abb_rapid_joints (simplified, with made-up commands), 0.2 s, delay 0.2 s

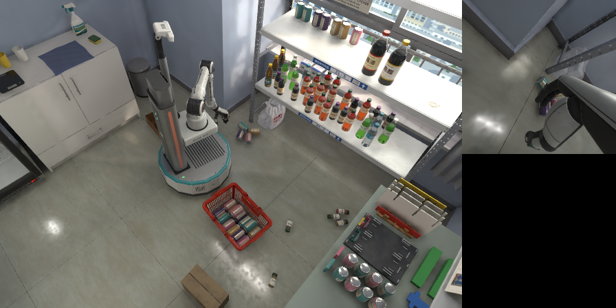R joints -46 68 111 79 -32 -31, 406 229 193, -19 -32 -93, 97 11 -24, 78, tips 21 17 176, 34 116 178, 9 116 178, -14 57 94, -30 56 84. Torso joints 198. Base. Camera -553 -1453 2333, 32 50 -81, 85 -53 1
MoveAbsJ [-45.7,68.1,111.4,78.5,-32.2,-30.6], v10, fine, tool0;
g_MoveTo 77.8;
Set_thumb [20.9,16.9,176.4];
Set_index [33.9,115.7,178.0];
Set_middle [8.7,116.1,177.8];
Set_ring [-13.9,56.6,94.1];
Set_little [-30.0,55.7,84.3];
Set_torso [197.7];
Set_base [0.0,0.0,0.0];

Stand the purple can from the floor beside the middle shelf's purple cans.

MoveAbsJ [-40.6,68.5,109.9,91.3,-35.8,-34.4], v300, fine, tool0;
g_MoveTo 78.1;
Set_thumb [21.0,16.5,176.5];
Set_index [33.9,115.9,178.0];
Set_middle [8.7,116.3,177.8];
Set_ring [-14.6,56.9,93.5];
Set_little [-29.8,56.2,84.3];
Set_base [0.0,0.1,0.0];
